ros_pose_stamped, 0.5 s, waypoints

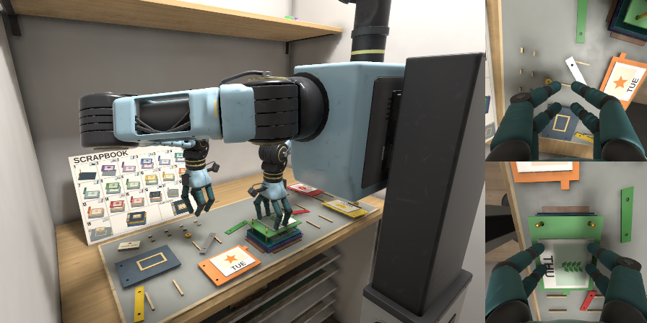R 307 11 80, 0 0 -100, 100 1 0, 61, tips 19 -38 131, 19 38 131, -19 38 131, -19 -39 131. L 428 206 126, 0 -1 -100, -97 -23 0, 13, tips 19 14 131, 19 -15 131, -19 -15 131, -19 15 131. Base. Camera -256 520 501, 78 -55 -29, -58 -81 -1
right_pose: {position: {x: 0.3070, y: 0.0108, z: 0.0797}, orientation: {x: -0.704, y: -0.710, z: 0.001, w: 0.000}}
right_gripper: {position: 0.0608}
right_thumb: {thumb_x: 0.0186, thumb_y: -0.0385, thumb_z: 0.1306}
right_index: {index_x: 0.0186, index_y: 0.0385, index_z: 0.1310}
right_middle: {middle_x: -0.0186, middle_y: 0.0384, middle_z: 0.1311}
right_ring: {ring_x: -0.0186, ring_y: -0.0385, ring_z: 0.1309}
left_pose: {position: {x: 0.4280, y: 0.2058, z: 0.1264}, orientation: {x: 0.785, y: -0.620, z: 0.001, w: 0.004}}
left_gripper: {position: 0.0130}
left_thumb: {thumb_x: 0.0186, thumb_y: 0.0145, thumb_z: 0.1309}
left_index: {index_x: 0.0186, index_y: -0.0147, index_z: 0.1312}
left_middle: {middle_x: -0.0186, middle_y: -0.0146, middle_z: 0.1311}
left_ring: {ring_x: -0.0186, ring_y: 0.0146, ring_z: 0.1310}
base: {forward: 0.0000, left: 0.0000, turn_left: 0.000}

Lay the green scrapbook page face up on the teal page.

right_pose: {position: {x: 0.3065, y: 0.0108, z: 0.0640}, orientation: {x: -0.703, y: -0.711, z: 0.001, w: 0.001}}
right_gripper: {position: 0.0456}
right_thumb: {thumb_x: 0.0186, thumb_y: -0.0121, thumb_z: 0.1247}
right_index: {index_x: 0.0186, index_y: -0.0011, index_z: 0.1190}
right_middle: {middle_x: -0.0186, middle_y: -0.0011, middle_z: 0.1191}
right_ring: {ring_x: -0.0186, ring_y: 0.0004, ring_z: 0.1189}
left_pose: {position: {x: 0.4280, y: 0.2057, z: 0.1264}, orientation: {x: 0.785, y: -0.620, z: 0.001, w: 0.004}}
left_gripper: {position: 0.0134}
left_thumb: {thumb_x: 0.0186, thumb_y: 0.0147, thumb_z: 0.1310}
left_index: {index_x: 0.0186, index_y: -0.0149, index_z: 0.1314}
left_middle: {middle_x: -0.0186, middle_y: -0.0153, middle_z: 0.1315}
left_ring: {ring_x: -0.0186, ring_y: 0.0149, ring_z: 0.1312}
base: {forward: 0.0001, left: 0.0000, turn_left: 0.000}
